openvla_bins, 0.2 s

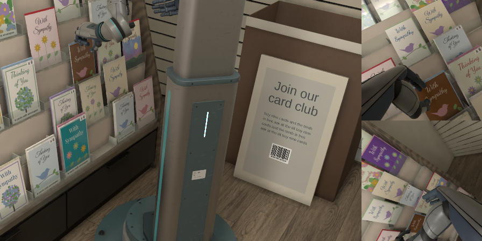R -80 -427 1765, -95 19 -26, -26 1 97, 93, tips 15 -10 122, 21 103 119, 4 105 123, -13 105 119, -28 101 98. L -325 -262 1731, -32 55 77, 73 66 -17, 26, tips 15 -27 122, 23 -68 123, 7 -68 123, -9 -32 78, -19 -32 70. Camera 1307, 10 -88 -46

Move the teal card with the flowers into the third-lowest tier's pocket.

128 128 128 128 128 128 255 128 128 128 128 128 128 128 128 128 128 128 128 128 128 128 133 163 118 128 126 128 72 128 128 128 128 128 128 128 128 128 128 128 128 128 128 128
